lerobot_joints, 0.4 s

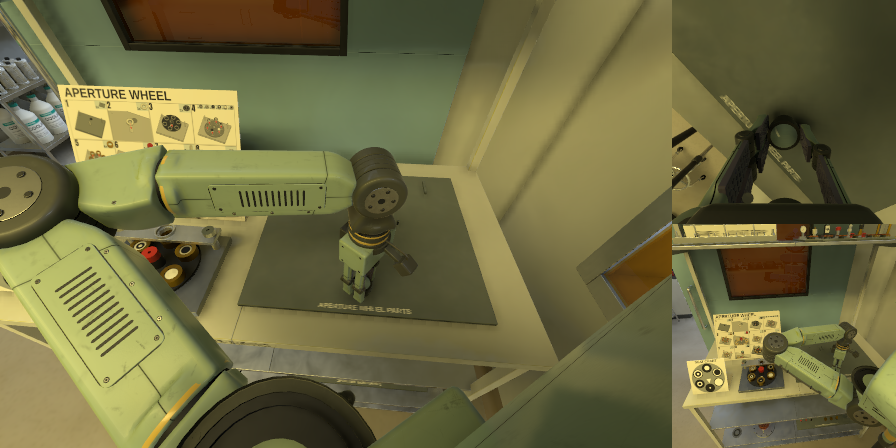R joints -28 106 78 139 71 85 48, 443 -215 842, 0 0 -100, 35 -94 0, 38. Torso joints 581. Base. Camera 225 -38 1309, 59 -32 -74, -48 -88 0
{"j1.pos": -28.3, "j2.pos": 106.3, "j3.pos": 78.4, "j4.pos": 139.3, "j5.pos": 71.0, "j6.pos": 84.9, "j7.pos": 48.0, "grip.pos": 32, "t1.pos": 580.8, "forward.pos": 0.0, "left.pos": 0.0, "turn_left.pos": 0.0}

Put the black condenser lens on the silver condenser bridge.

{"j1.pos": -30.0, "j2.pos": 106.8, "j3.pos": 75.3, "j4.pos": 138.3, "j5.pos": 68.3, "j6.pos": 86.7, "j7.pos": 49.9, "grip.pos": 24, "t1.pos": 580.8, "forward.pos": 0.1, "left.pos": 0.0, "turn_left.pos": 0.0}
